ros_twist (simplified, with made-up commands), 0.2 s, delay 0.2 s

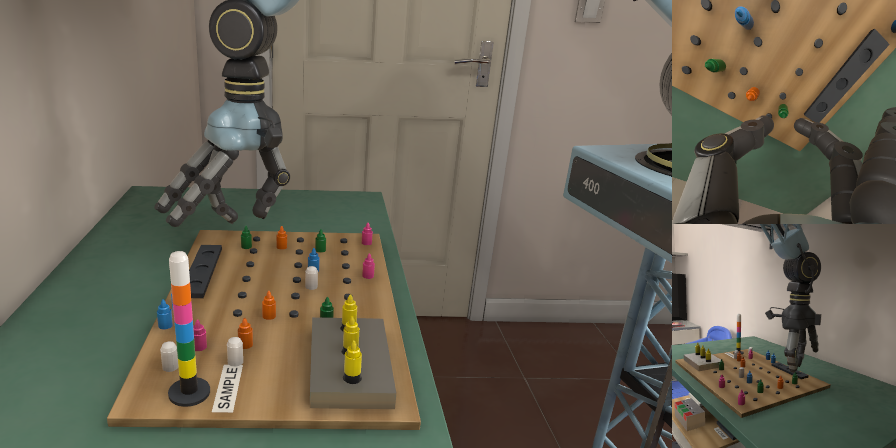R 632 -285 82, 2 1 -100, 94 34 2, 27, tips 0 -26 176, 30 125 157, 0 24 178, -30 124 157. Camera 679 599 425, -20 -90 -39, -98 21 3

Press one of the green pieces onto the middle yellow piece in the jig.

twist: {linear: {x: 0.002, y: 0.002, z: -0.076}, angular: {x: 0.00, y: 0.00, z: 0.00}}
gripper: {position: 0.027}
thumb: {thumb_x: 0.000, thumb_y: 0.000, thumb_z: 0.000}
index: {index_x: 0.000, index_y: 0.000, index_z: 0.000}
middle: {middle_x: 0.000, middle_y: 0.000, middle_z: 0.000}
ring: {ring_x: 0.000, ring_y: 0.000, ring_z: 0.000}
